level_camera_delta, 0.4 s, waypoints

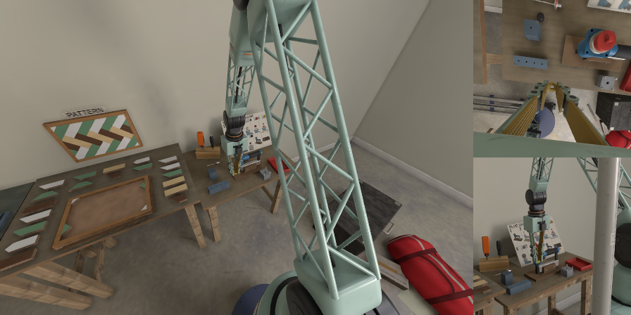R -10 682 665, 1 100 0, 90 -1 44, 23. Base. Head -18 41. Camera 867, 0 66 75, 100 0 0

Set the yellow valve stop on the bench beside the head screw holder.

R489596489500500501492 B500500500 E500500
